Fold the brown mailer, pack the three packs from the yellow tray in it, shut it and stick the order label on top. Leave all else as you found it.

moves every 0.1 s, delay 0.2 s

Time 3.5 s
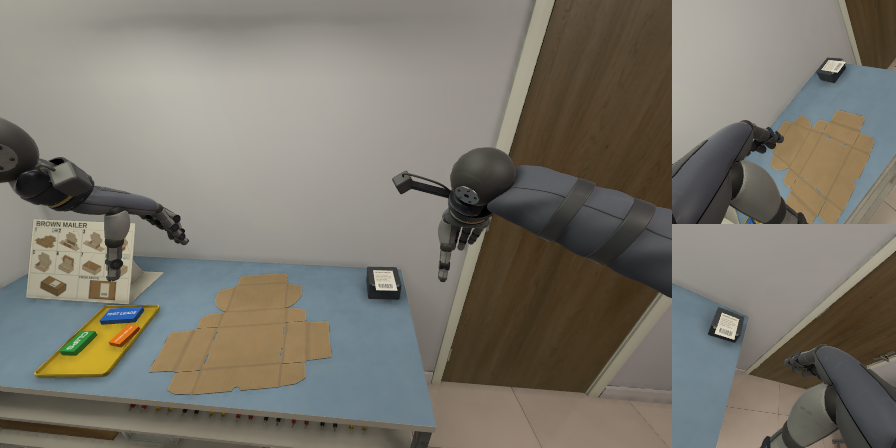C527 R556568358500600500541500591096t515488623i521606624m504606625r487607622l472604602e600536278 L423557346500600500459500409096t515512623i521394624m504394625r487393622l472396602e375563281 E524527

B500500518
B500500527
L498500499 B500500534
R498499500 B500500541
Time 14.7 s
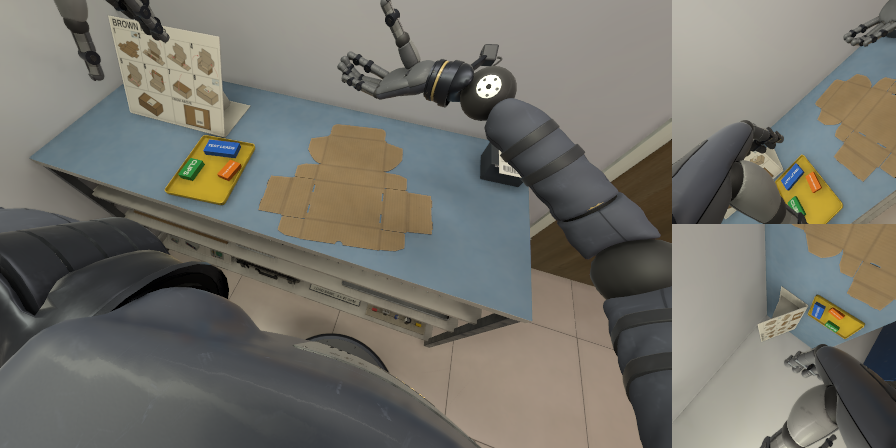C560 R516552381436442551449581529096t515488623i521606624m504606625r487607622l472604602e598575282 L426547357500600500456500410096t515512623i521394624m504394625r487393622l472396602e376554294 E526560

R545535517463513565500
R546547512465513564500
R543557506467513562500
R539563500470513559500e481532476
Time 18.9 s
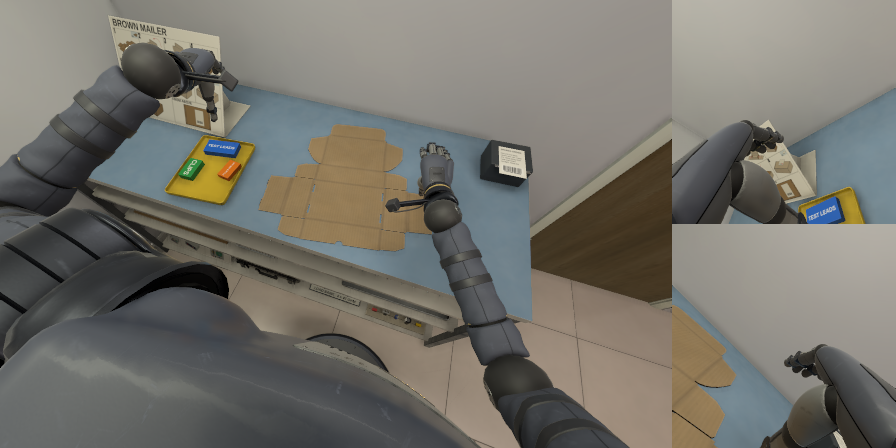C560 R562634376516578561502438579096t515488623i521606624m504606625r487607622l472604602e575618250 L434589396489592539494538408096t515512623i521394624m504394625r487393622l472396602e383575298 E526560

L506550502504492502500e511521499
L508547499504493502500e512519500
L512542497505495502500e511518500
L516537495506498502500e511516500
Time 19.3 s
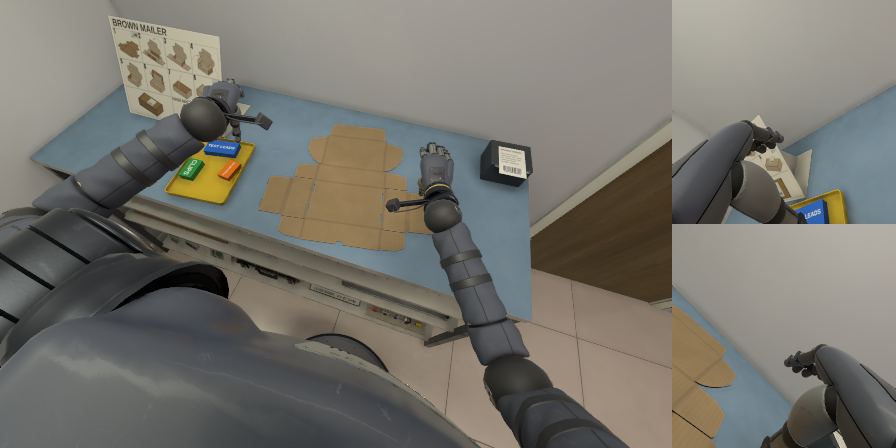C560 R562634376516578561502438579096t515488623i521606624m504606625r487607622l472604602e575618250 L439608398484588545501545411096t515512623i521394624m504394625r487393622l472396602e388584298 E526560

L518532493506499502500e511515500
L519528492506501502500e510513500
L520524491506502501500e509511500
L520519491505503501500e508510500
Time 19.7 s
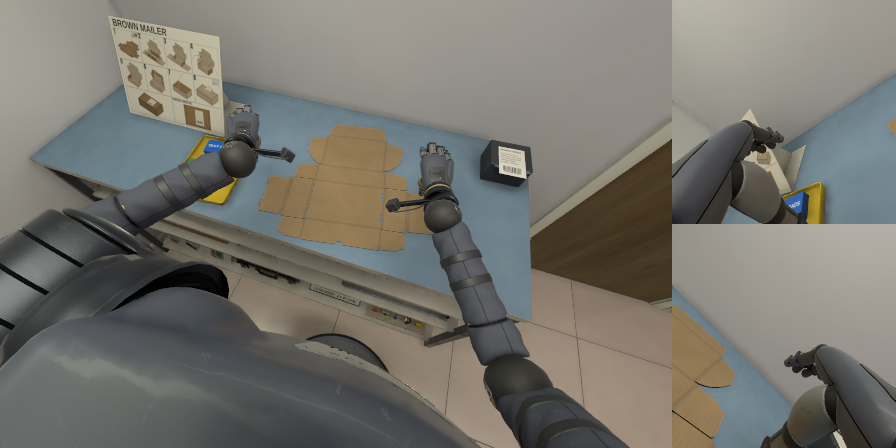C560 R562634376516578561502438579096t515488623i521606624m504606625r487607622l472604602e575618250 L446624396480583551502553415096t515512623i521394624m504394625r487393622l472396602e393591298 E526560

L518515492505503500500e507508501
L516512493504503500500e506506501
L513509494503502500500e505505500
L509506496502501500500e504504500
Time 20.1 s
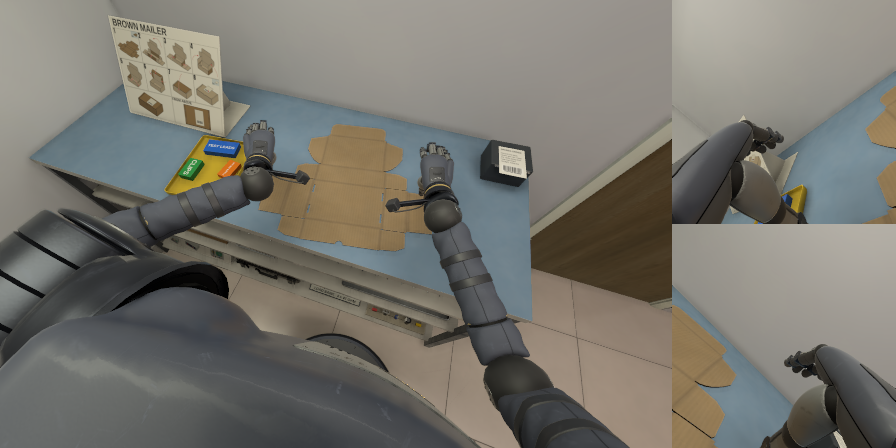C560 R562634376516578561502438579096t515488623i521606624m504606625r487607622l472604602e575618250 L455631392481579559498560420096t515512623i521394624m504394625r487393622l472396602e396595299 E526560

L505503498501501500500
L502501499
hold
hold
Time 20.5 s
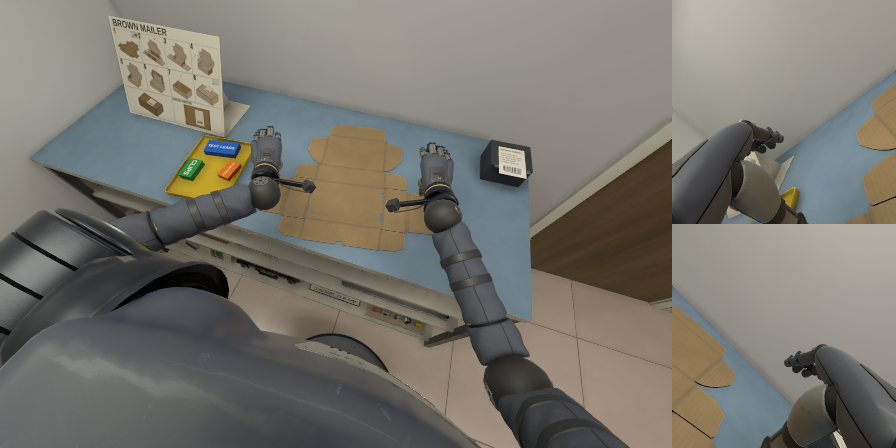C560 R562634376516578561502438579096t515488623i521606624m504606625r487607622l472604602e575618250 L458634391482577561497562421096t515512623i521394624m504394625r487393622l472396602e398597299 E526560

hold
R501504499495500500500 L500504499496500500500
R502509498490501501500 L501508499491500500500
R503513498486501501500 L502513499486500501500
R503517497483500501500 L502517498482501501500
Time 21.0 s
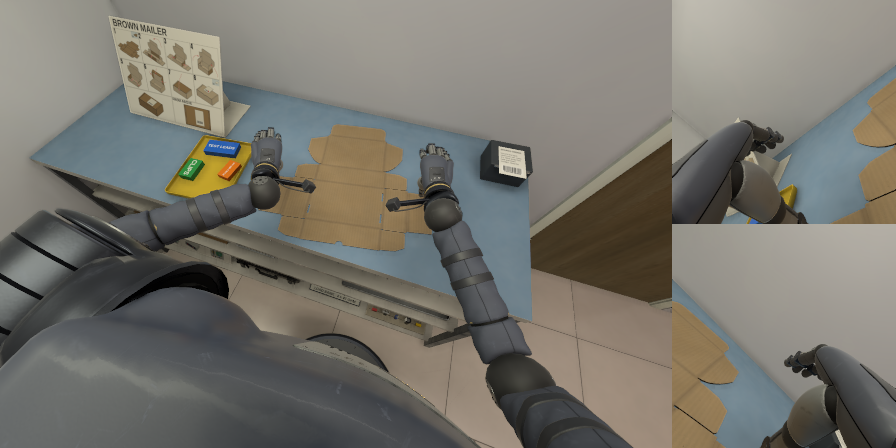C560 R562635376516581557503442582096t515488623i521606624m504606625r487607622l472604602e575618251 L458635391482580558497558419096t515512623i521394624m504394625r487393622l472396602e398597299 E526560

R504519496481500501500 L501519498481501501500
R504519496480501501500 L501519498481500501500
R503519497480501501500 L502519497480500501500
R503519497481500501500 L502519497480501501500
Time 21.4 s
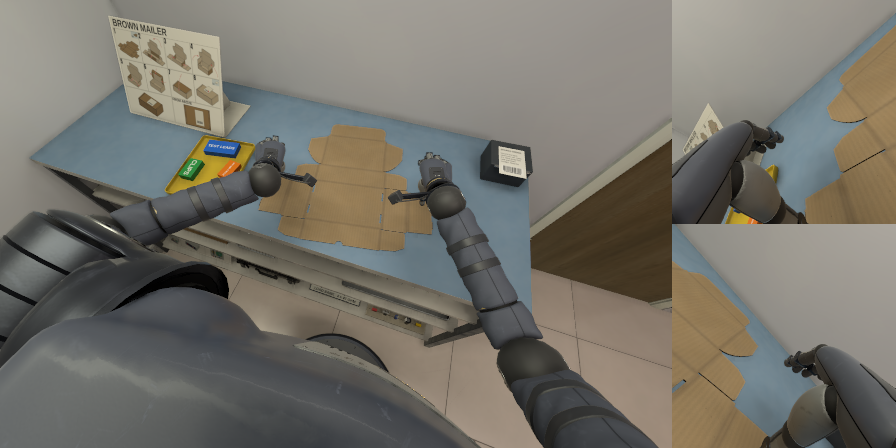C560 R564643374515593534504465593096t515488623i521606624m504606625r487607622l472604602e580614257 L459643389481591536495536407096t515512623i521394624m504394625r487393622l472396602e399596303 E526560

R503519497481500501500 L502519498481501501500e509497515
R503518497481501501500 L503518498481501500500
R499516497484500501500 L503516497483500500500
R496513496487499501500 L503513495487501500500
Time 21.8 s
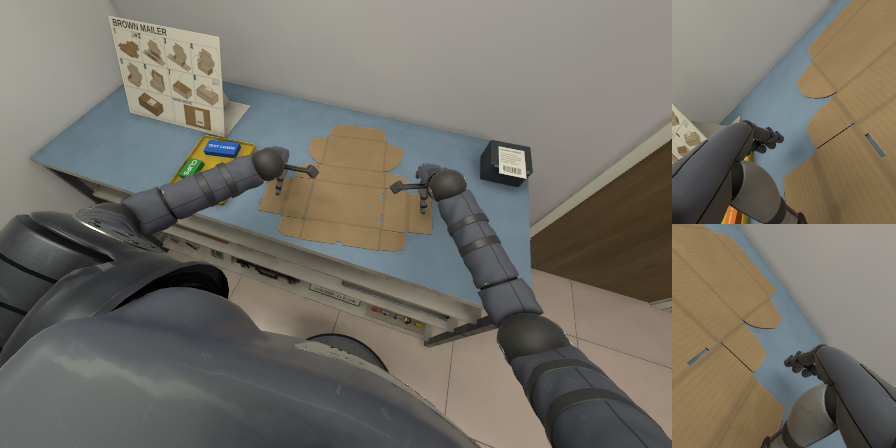C560 R565652371514599506505493600096t515488623i521606624m504606625r487607622l472604602e579608265 L459651387480598508494507400096t515512623i521394624m504394625r487393622l472396602e403595308 E526560

R496510497493499500500 L503511496493501500500
R498508498 L502509497
R500506499 L500506498
hold
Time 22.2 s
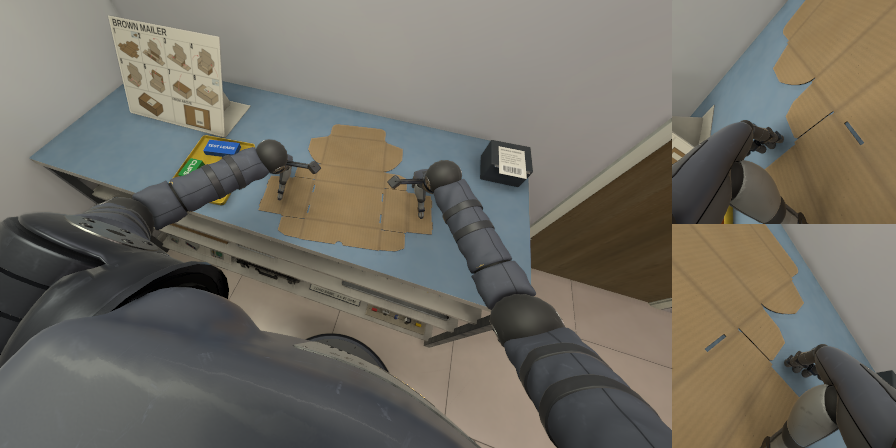C560 R564657369514599491504509600096t515488623i521606624m504606625r487607622l472604602e576604272 L461657385480598492493491401096t515512623i521394624m504394625r487393622l472396602e407596312 E526560

L500501500
R500501500
R499501499 L500501499
R495502494499499500500 L503502493500501500500
R491502487 L506502486499502500500
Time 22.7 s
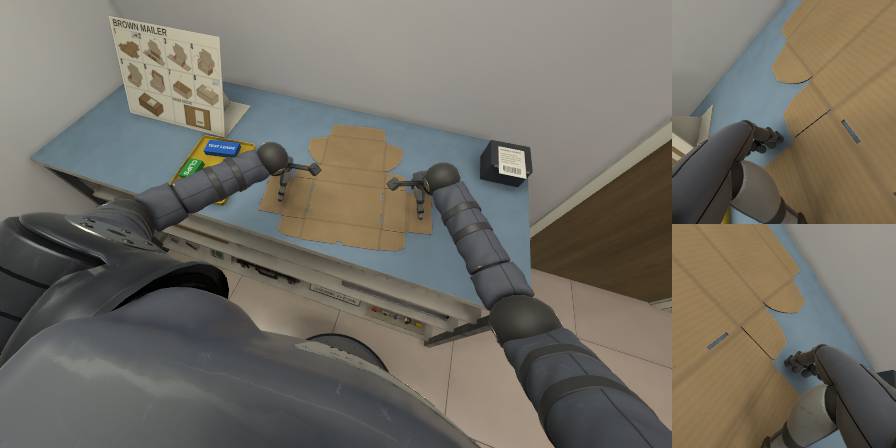C560 R564658369514599492504508600096t515488623i521606624m504606625r487607622l472604602e576605272 L461658385480598493493492401096t515512623i521394624m504393625r487393622l472396602e407597312 E526560

R494502475 L509502478499503500500
R501502464 L510502473499503500500m501503501
R506502458499501500500m501497501e519517464 L510502470499503500500
R507502457499502500500e519514464 L511502469499504500500i501502501m501504501
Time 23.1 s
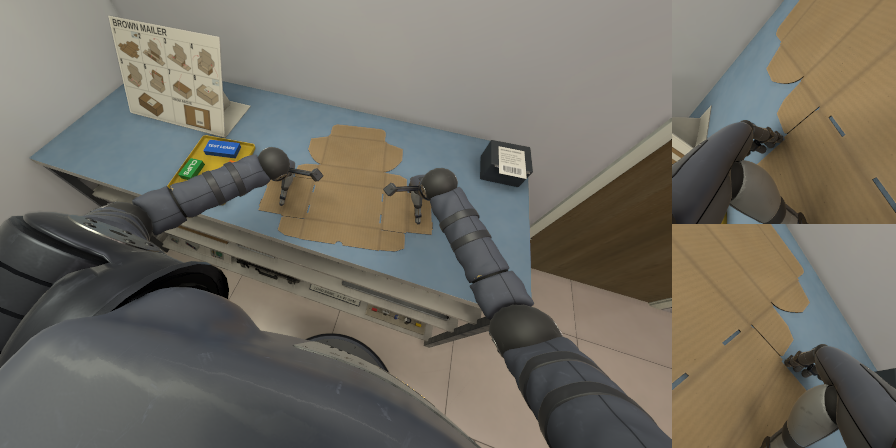C560 R561658364514599492504508600096t515488623i521606624m503609625r487607622l472604602e577608267 L463658380480598494491492401096t515512623i521393624m503391625r487393622l472396602e406597310 E526560

R507502457499502501500m501496501 L511502470499504500500m501504501
R507502457498502501500m500496501 L510502470498504500500m501504501
R507502457498503500500m500495501 L510502470498504500500m501504501
R507502456498503500500 L510502470499505500500
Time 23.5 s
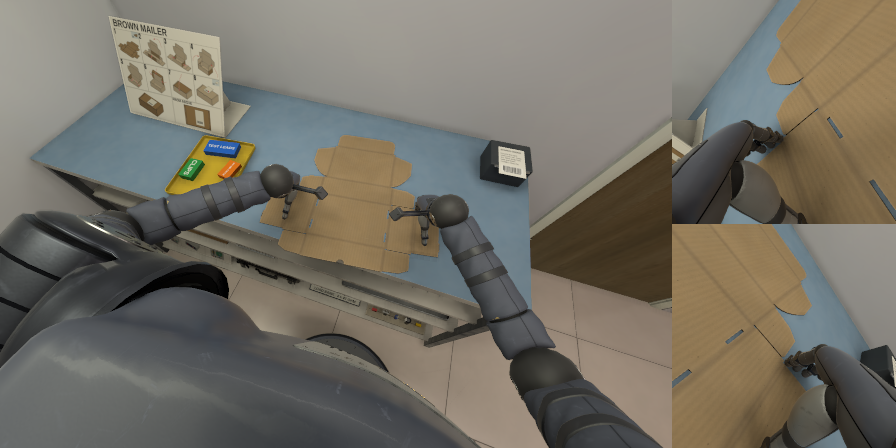C560 R564658346514599492505507600096t515488623i521606624m504608625r487607622l472604602e585615251 L467658368480598496486493401096t515512623i521394624m503392625r487393622l472396602e403598306 E526560

R508502456498503500500m500495501 L511502469499505500500m502504501
R507502458498503500500 L510502470498505500500m502504501
R506502463 L509502475498505500500
R505502471499502500500m500496501 L507502481498504500500
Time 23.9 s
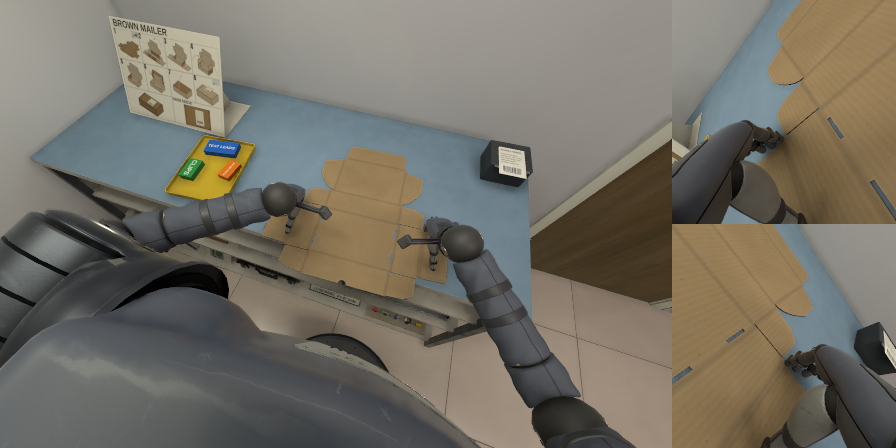C560 R567658328513599491509507599096t515488623i521606624m504607625r487607622l472604602e590618235 L471658356480598497480493402096t515512623i521394624m504393625r487393622l472396602e402599302 E526560

R503502483 L504502488
hold
hold
hold
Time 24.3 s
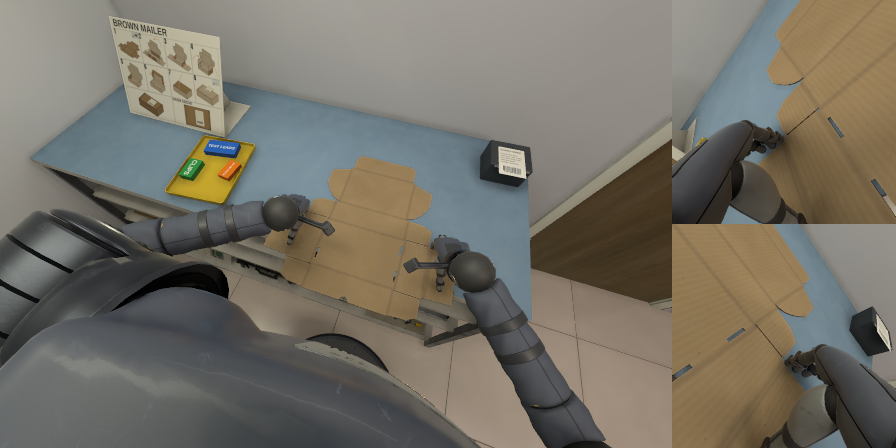C560 R569658317513599491512507599096t515488623i521606624m504606625r487607622l472604602e593618224 L474658348479598498475493403096t515512623i521394624m504394625r487393622l472396602e401599300 E526560

R501500500 L502493502e500496506
R501497501 L502484505498500499500m501503500e499493510
R501494503 L502482511495497495500m499500500
R500491503m500501500 L501486514491494491500i500499500m499497499
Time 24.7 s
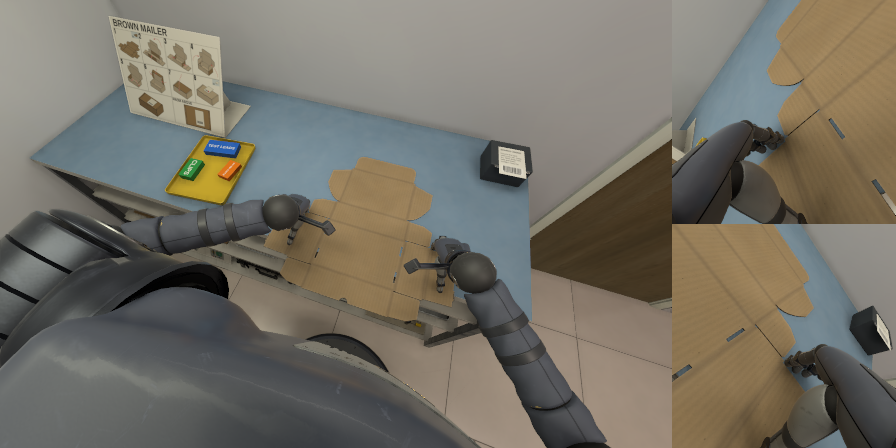C560 R569658316513599491512508599096t515488623i521606624m504605626r487607622l472604602e593618224 L474656348480598497475492404096t515512623i522395624m505396626r487393622l472396602e401599300 E526560

R499490502m500503499 L501488515489492488500
R497491501499499501500 L500490515489491488500
R492493498499498501500 L500492514489491488500
R488497495500498501500 L500493514489492487500
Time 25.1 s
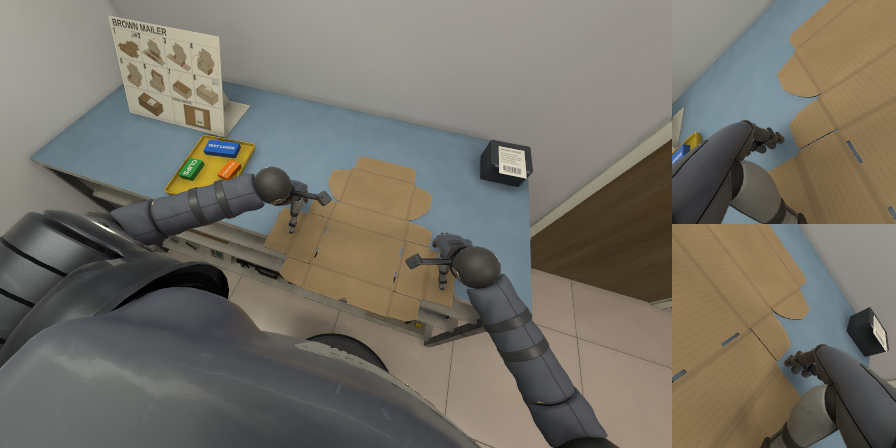C560 R569654317513599490512508599096t515488623i521606624m504605626r487607622l472604602e593618225 L475650353494598483482482403096t515512623i522396625m504394625r487393622l472396602e400595304 E526560

R485500492500497501500 L500493514489492487500
R483500491499496501500 L500494514489492488500
R483500491499496501500 L500495513489492488500
R483500491499497501500 L500495513489491488500
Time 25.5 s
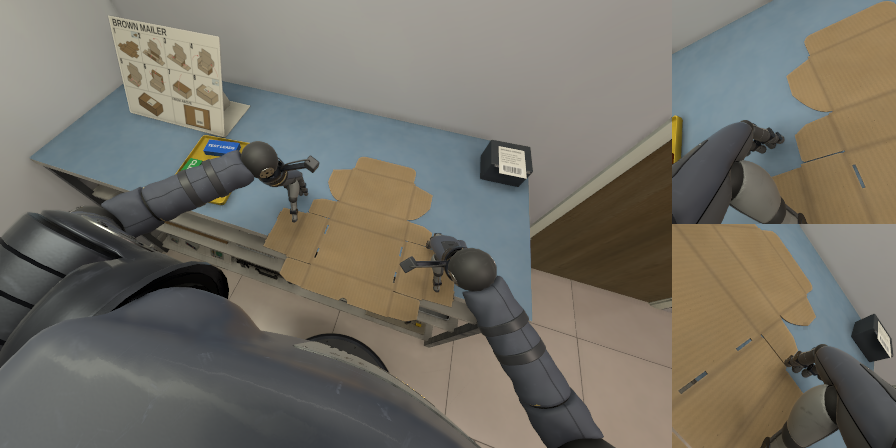C560 R563653315512599490508509599096t515488623i521606624m504606625r487607622l472604602e592618225 L476647359515593467489469406096t515512623i522396625m504394625r487393622l472396602e399593305 E526560

R483500491499497501500 L499496512489491487500
R483499491500496502500 L499496512489492487500
R483499491500496502500e499500498 L500497512490492488500
R483500491499496501500 L500497512490491488500
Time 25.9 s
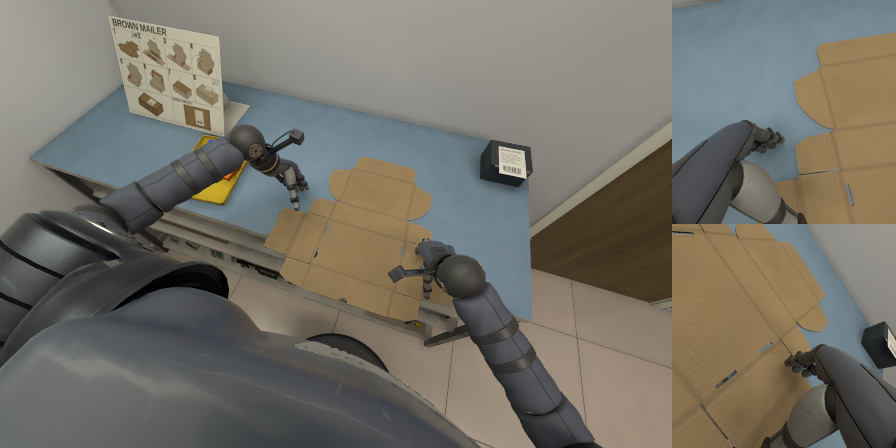C560 R556653311511599489503511599096t515488623i521606624m504606625r487607622l472604602e590619224 L477644364537582456494455411096t515512623i522396625m504394625r487393622l472396602e399593306 E526560

R483500492499497501500 L500498511489491488500
R482500491499497502500 L500498511489492488500
R483500491500496501500 L500498510489492487500
R484500491500496501500 L499499510489491487500
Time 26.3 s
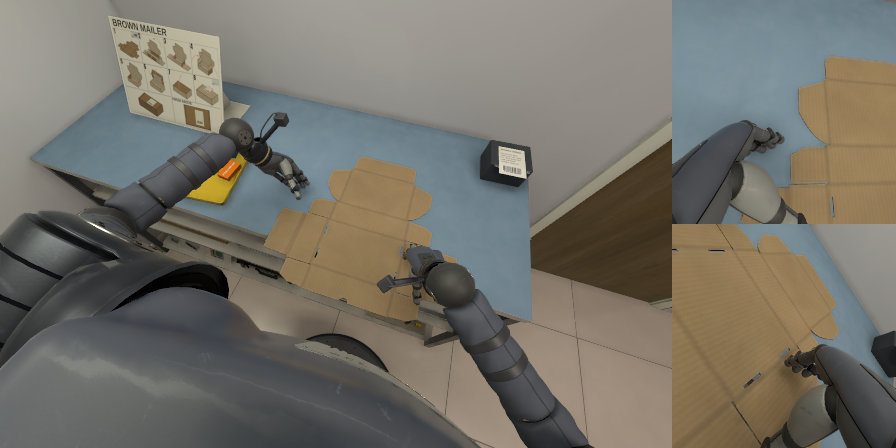C560 R548653307509599489497511599096t515488623i521606624m504606625r487607622l472604602e589620223 L478643369556565450495442419096t515512623i522396625m504394625r487393622l472396602e401595306 E526560

R483500491499497501500 L500499510489491488500
R483500491499497501500 L500499510489492488500
R483500491499496502500 L500500509489492488500
R483499492499496502500 L500500509489492488500
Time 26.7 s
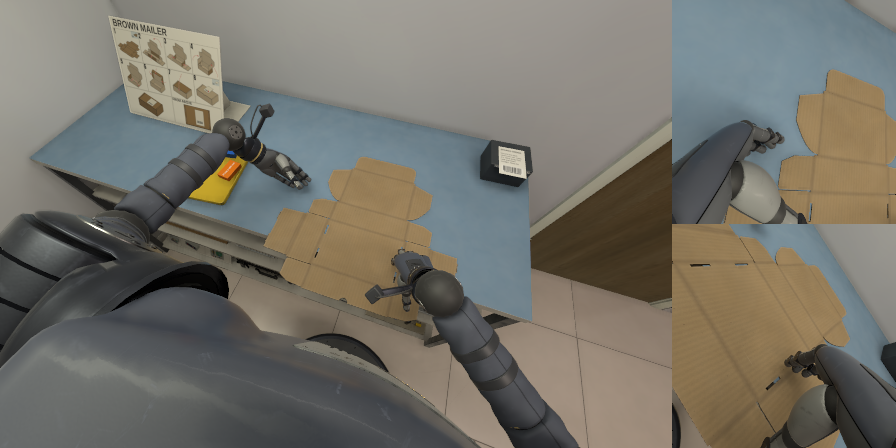C560 R541653303508599489492512599096t515488623i521606624m504606625r487607622l472604602e586621222 L478641373574545449493430429096t515512623i522396625m504394625r487393622l472396602e405599307 E526560

R483499491499496501500 L501500509489492488500
R483500491500496501500 L501500508489491488500
R483500491500497501500 L501500507489491488500
R482500491499497501500 L501500507489492488500
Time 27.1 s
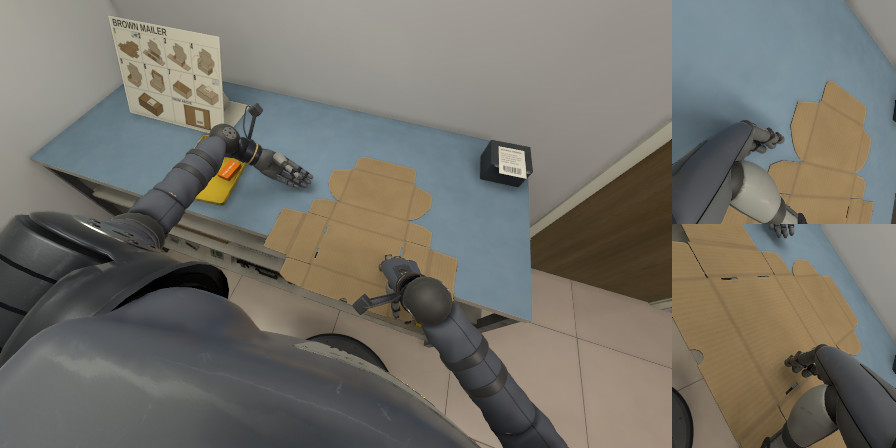C560 R534653299507599488486513598096t515488623i521606624m504606625r487607622l472604602e583622221 L479640377586521453487421440096t515512623i522396625m504394625r487393622l472396602e410602308 E526560

R483500491499496502500 L501500507489492488500
R484500491499496502500 L502500507489491487500
R483500491500497501500 L502500507489491487500
R483500492500497501500 L502500506489492488500
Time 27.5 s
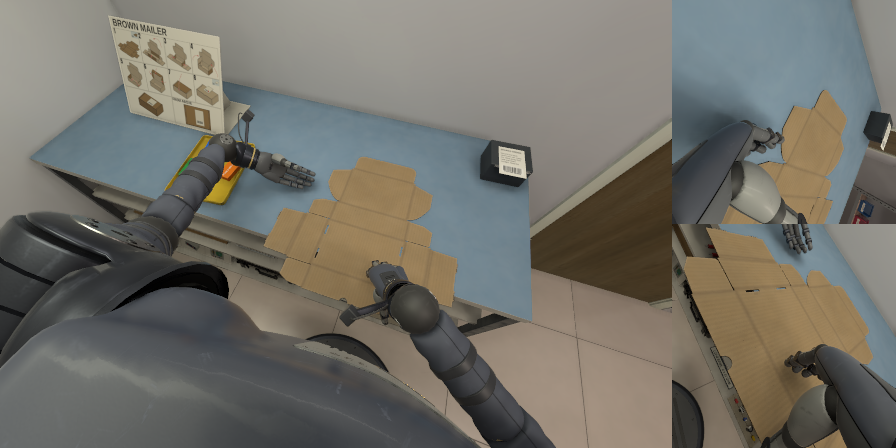C560 R526653295506599488480513597096t515488623i521606624m504606625r487607622l472604602e580623220 L480639381593498463479415451096t515512623i522396625m504394625r487393622l472396602e415605308 E526560

R484499492499497501500 L502500506489492488500
R486499492499497501500 L502500506489492488500
R487500493500497501500 L503500505489492488500
R489500495500497501500 L502499504489492488500
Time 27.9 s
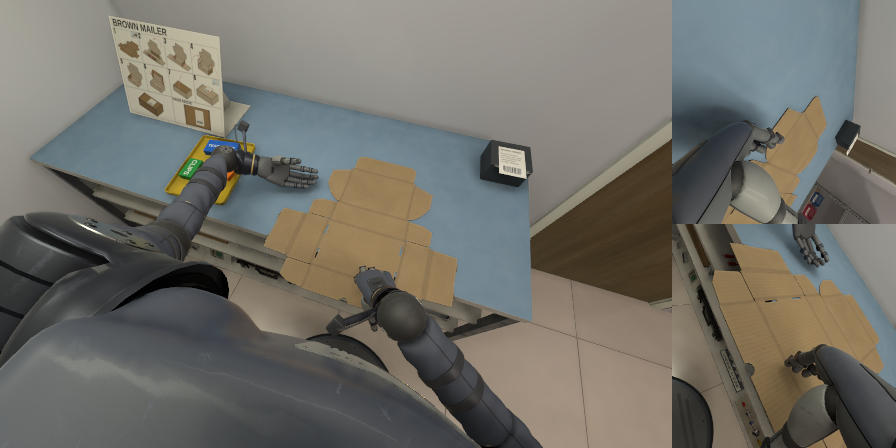C560 R519652292505599487476514596096t515488623i521606624m504606625r487607622l472604602e577624220 L480638384594475477468413462096t515512623i522396625m504394625r487393622l472396602e420608308 E526560

R491500495 L502499503491493490500
R493500496499499501500 L501499503494494493500
L501500502497497496500
hold
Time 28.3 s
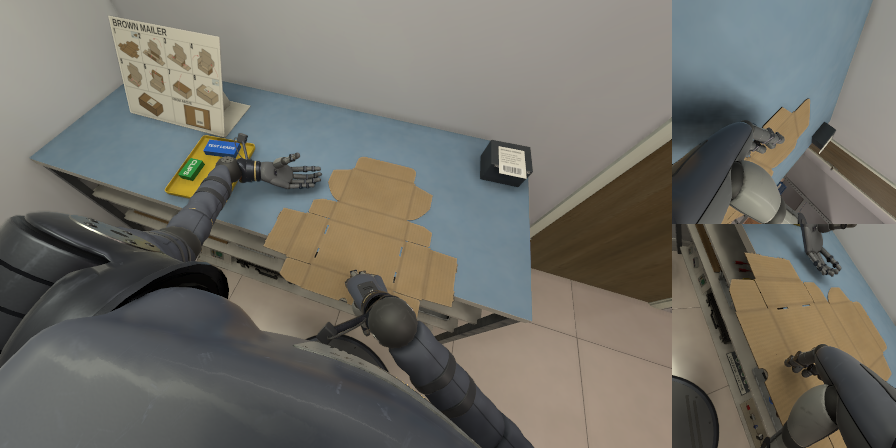C560 R514652289504599487472514595096t515488623i521606624m504606625r487607622l472604602e575625219 L481637387590458492457415470096t515512623i522396625m504394625r487393622l472396602e424611306 E526560

hold
hold
R500507500
R500513499
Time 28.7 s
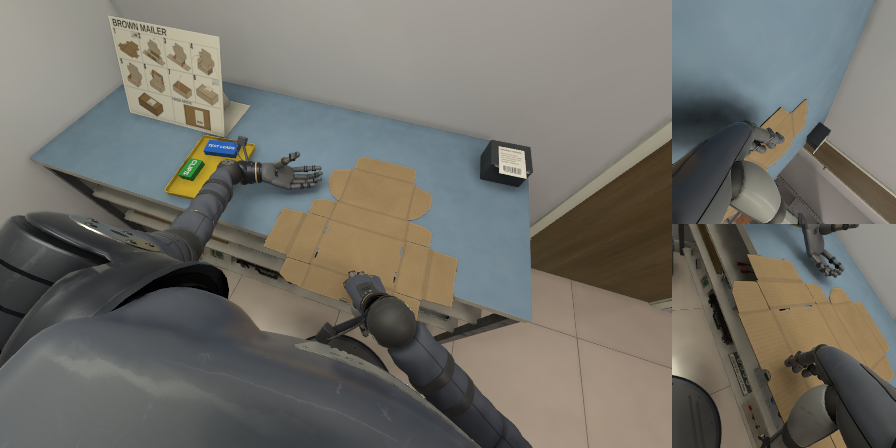C560 R514652289504599486472514595096t515488623i521606624m504606625r487607622l472604602e574625219 L481637387589456494456415471096t515512623i522396625m504394625r487393622l472396602e425612305 E526560

R500513499
R501510500
R501510500
R500511500e504499499
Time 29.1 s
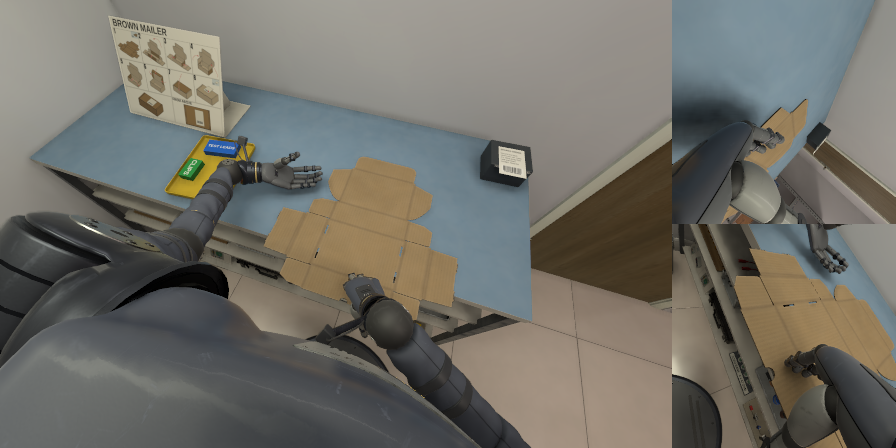C560 R514657289504599487472514595096t515488623i521606624m504606625r487607622l472604602e575625218 L481637387589456494456415471096t515512623i522396625m504394625r487393622l472396602e425612306 E526560

R500510500m499501500
R500509500
R500506499
Rm500500501
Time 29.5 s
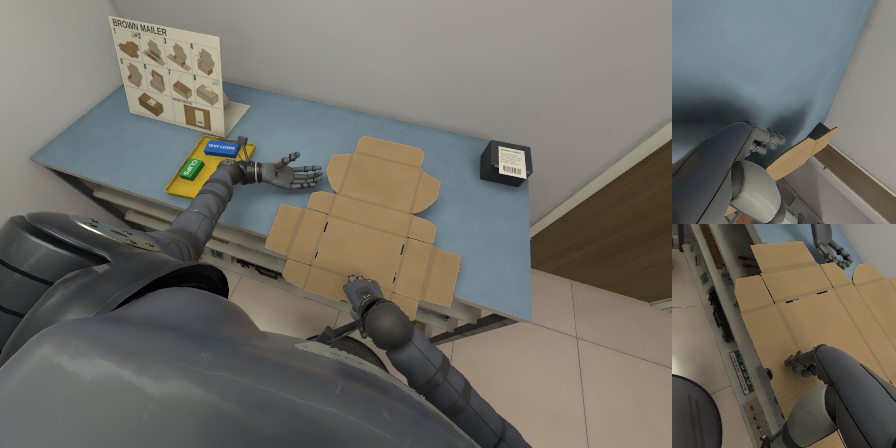C560 R514661289504599487472514595096t515488623i521606624m504607625r487607622l472604602e576625217 L481637387589456494456415471096t515512623i522396625m504394625r487393622l472396602e425612306 E526560

hold
Rm500499500
L502500499
L509500497
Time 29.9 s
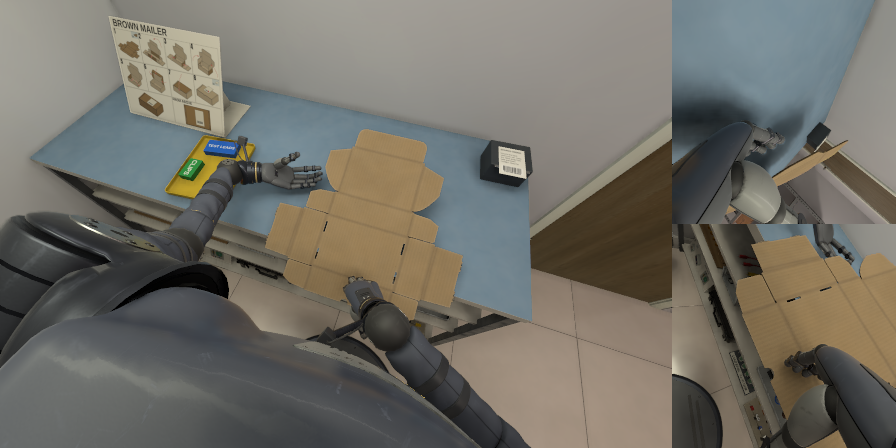C560 R514662289504599487472514595096t515488623i521606624m504607626r487607622l472604602e576625217 L481637387589456494456415471096t515512623i522396625m504394625r487393622l472396602e425612306 E526560

L517500494
L524500491499500500500
L526500491
L525500492e503505493
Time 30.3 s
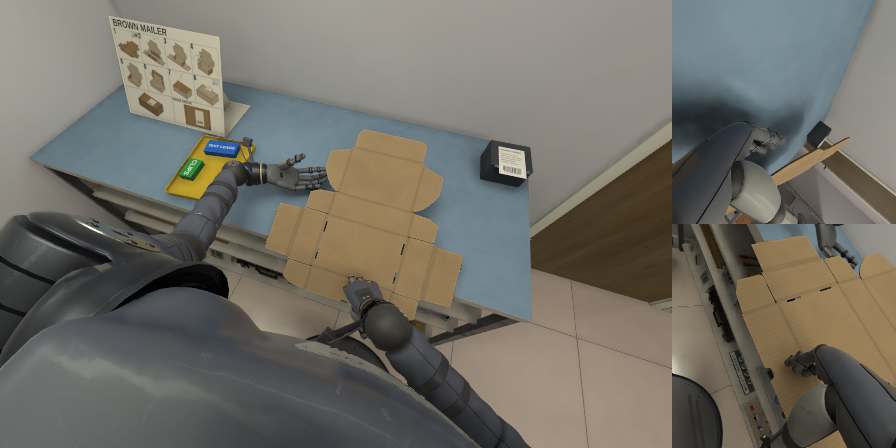C560 R514662289504599487472514595096t515488623i521606624m504606625r487607622l472604602e576625217 L486637385589456494456415471096t515512623i522396625m504394625r487393622l472396602e426613304 E526560

R500500500 L520500493
R500495501 L511500496
R500489502500501500500
R501482509500504500500
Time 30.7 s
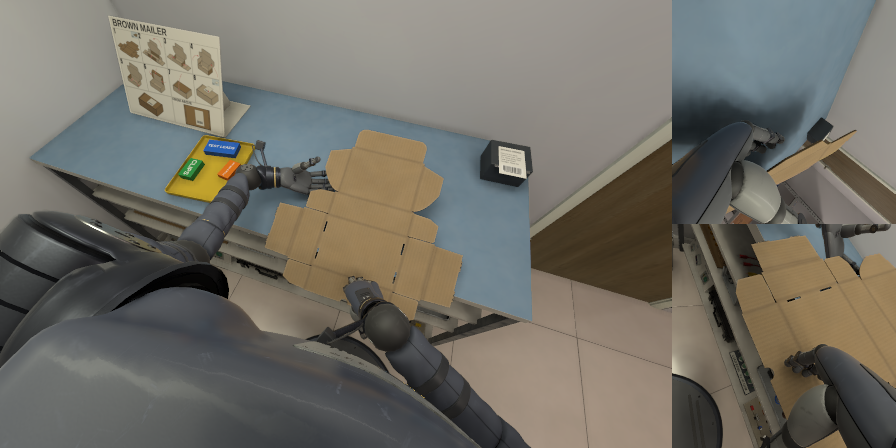C560 R514662289504599487472514595096t515488623i521606624m504606625r488607621l472604602e576625217 L496637382589456494456415472096t515512623i522396625m504394625r487393622l472396602e428616301 E526560

R502479516500507500500m500501500
R502483523502511500500 Li499498499
R501490526503514500500
R501495527504516500500
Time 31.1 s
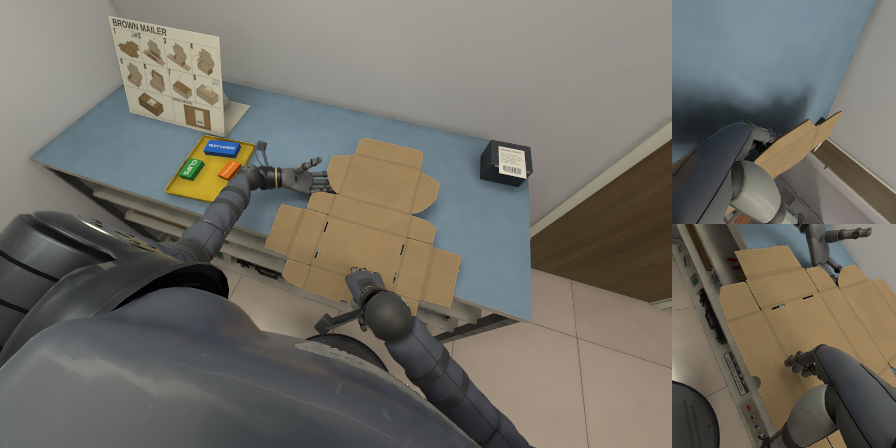C560 R515654294503599487479513597096t515488623i521606624m504606625r488607622l472604602e573625220 L496637382589456494456415472096t515512623i521396625m504394625r487393622l472396602e428616300 E526560

R501499527506517500500 Li500497499
R501503525506515500500 Li500496499
R501506521505512500500
R502511514504507500500 Li501498499
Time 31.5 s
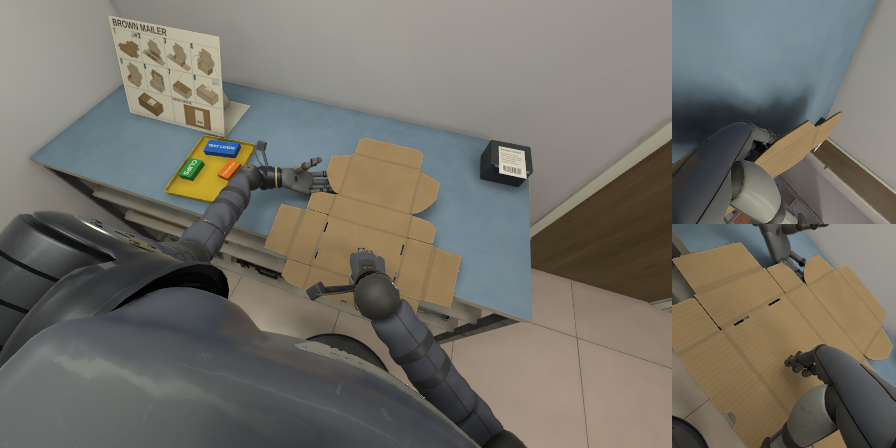C560 R515653306500600493503507600096t515488623i521606624m504606625r488607622l472604602e565627225 L496637382589456494456415472096t515512623i521395625m504394625r487393622l472396602e428616300 E526560

R502514507 Li501500500
R502514502 Li500501500
R501513499e505499499 L500499499501500500500i500502501
L500497497504502499500
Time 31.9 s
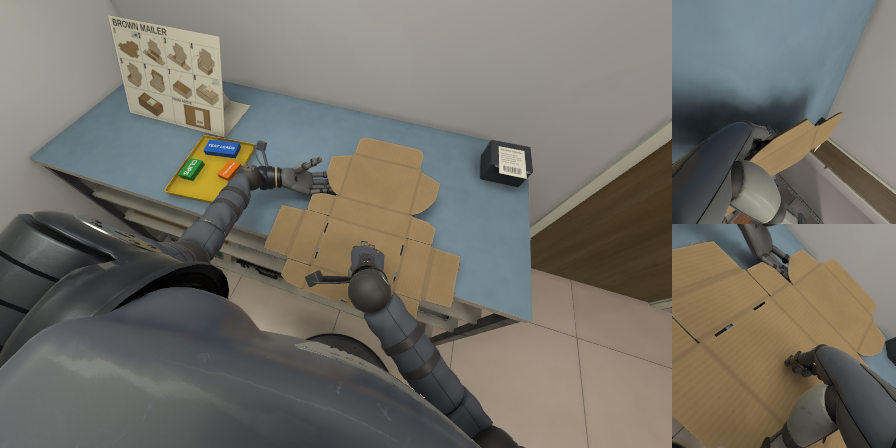C560 R515657312500600498511502599096t515488623i521606624m504605625r488607622l472604602e562627226 L496637382589456494456415472096t515512623i521392623m504392625r487393622l472396602e428616301 E526560

R501509499 L500494494508505499500m500502501
L500491490512507499500m499503501
Rm501502502 L499488486515508498500r500502501
Rm501503502 L499488483517509498500
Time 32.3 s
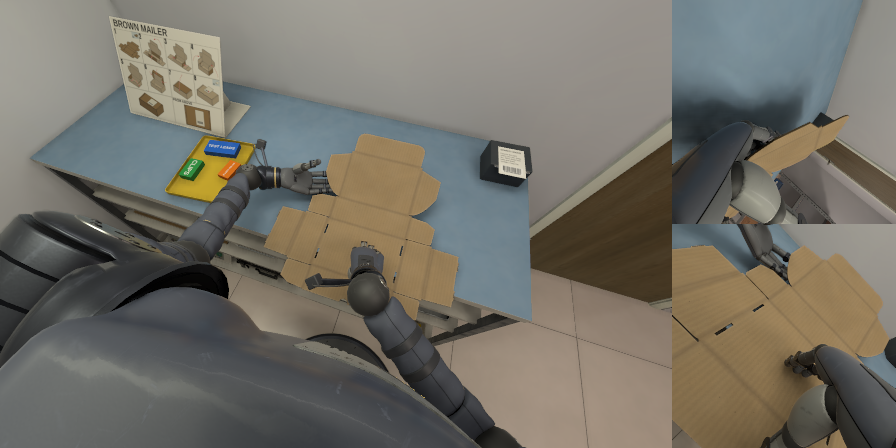C560 R515658312500600501511499599096t515488623i521606624m503605624r488607622l472604602e563627226 L496636380589456487454418466096t515512623i521393624m505392625r488392621l472396602e428616301 E526560

Rm501504502 L499488483517510499500m499504501
L499490484517509499500r499503501
L498492483517509499500m499504501
Rm501504501 L498493482518509500500
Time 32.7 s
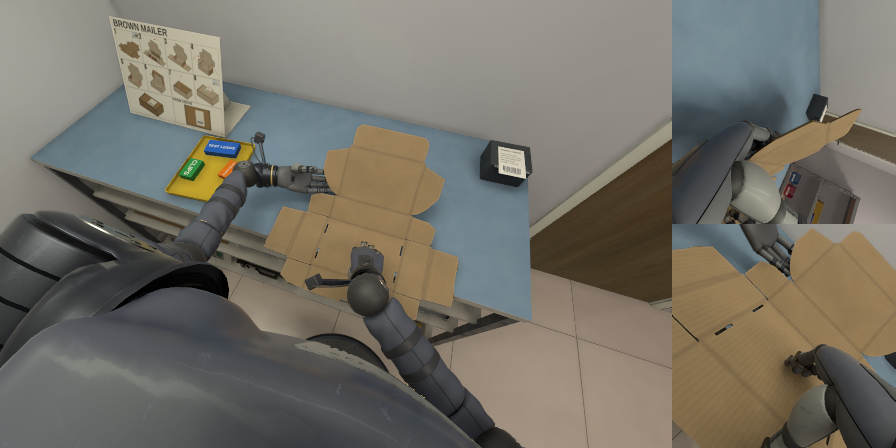C560 R515658312500600502511498599096t515488623i521606624m504605625r488607622l472604602e563627226 L495631372585461465448429453096t515512623i521394624m504392625r488392621l472396602e426616300 E526560

Rm501505501 L499493481518508500500m500504501r499504501
L499495481518508500500
Rm502505500 L499496480517508501500
L498498481517507501500
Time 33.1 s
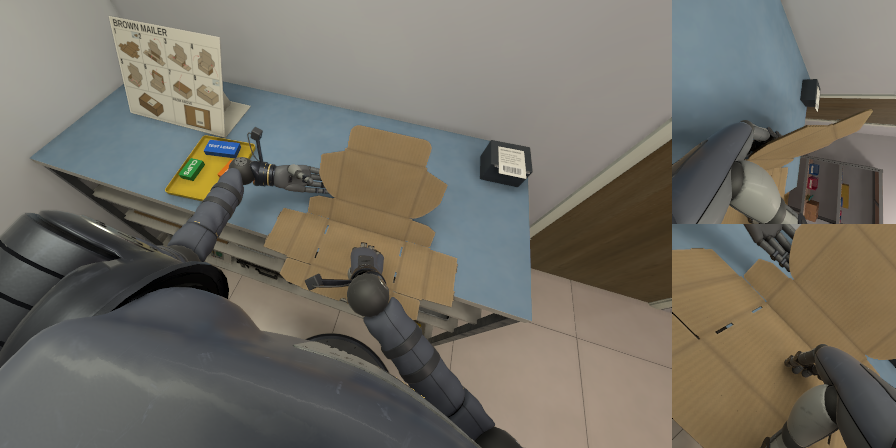C560 R515658312500600501512499599096t515488623i521606624m504605626r488607622l472604602e563627226 L494628364580473446442443442096t515512623i521394624m504394626r487393622l472396602e424616298 E526560

L498499481518507501500m500502500r500503500
L498501481518506502500
Rm501505500 L498502481518506502500
L498503480518506502500m499500500
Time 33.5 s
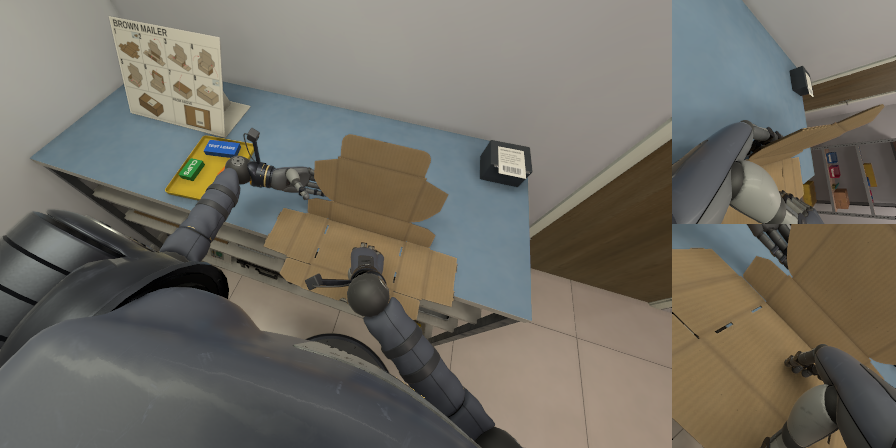C560 R515658312500600501512499599096t515488623i521606624m504606626r488607622l472604602e563627226 L493628355574492433436459434096t515512623i521394624m504395626r488394622l472396602e421616295 E526560

Rm501505499 L497504479518506502500r499501501
L494505477518506502500
L492507474518506502500r499501501
L490511473518506502500m500500499
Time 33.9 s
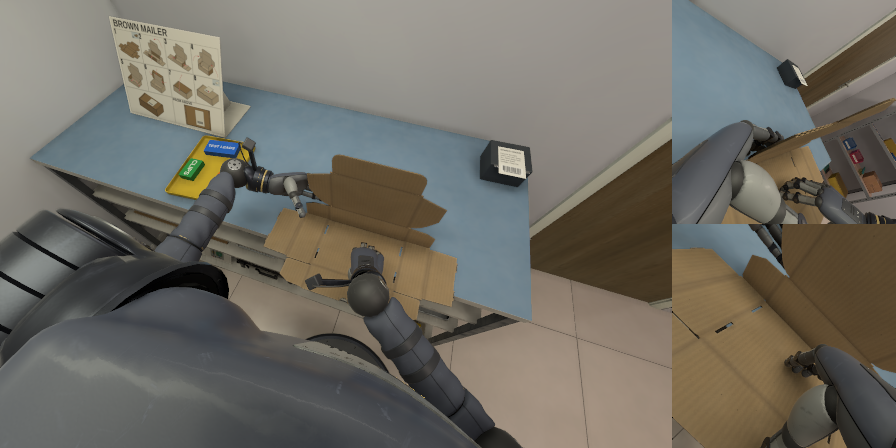C560 R515658312500600501512499599096t515488623i521606624m504606625r488607622l472604602e563627226 L491630346568514428432476431096t515512623i521394624m504395626r488393621l472396602e418616289 E526560

L489513474516506502500
Rm500505500 L492511483510505502500
L497505495503502501500m500499500
L504496511494498499500
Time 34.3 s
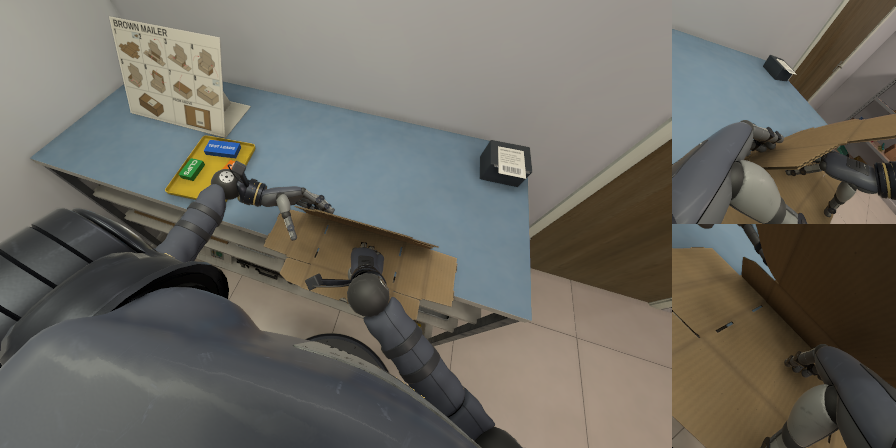C560 R515658312500600501512499599096t515488623i521606624m504607625r488607622l472604602e563627226 L487635335562534429427492433096t515512623i521394624m504395625r488392621l472396602e413615280 E526560

L509490523485495499500r499504501
L511489529481494499500r499503501
L511492529481494498500
Rm501503501 L509495526481494498500
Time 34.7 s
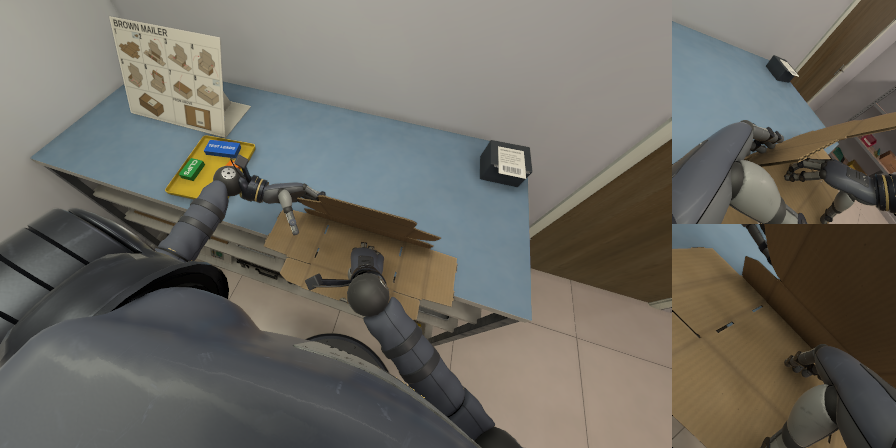C560 R515658312500600501512499599096t515488623i521606624m504607625r488607622l472604602e563627226 L489632340565525428429485431096t515512623i521394624m504394625r487394622l472396602e414615283 E526560

L506497522481494498500
L503497521481495498500r500501500
Rm500502501 L502498520481495498500
L502500520481494499500
